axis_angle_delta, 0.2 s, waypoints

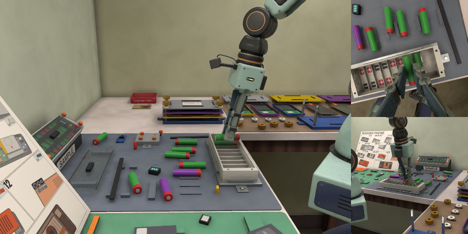R 331 88 889, 16 14 -98, 66 -75 0, 18. Base. Camera -9 705 1146, 62 -72 -30, -76 -65 0

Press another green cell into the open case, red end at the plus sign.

position: 0.0 0.0 0.0; gripper: 1.2
base: 0.0 0.0 0.0
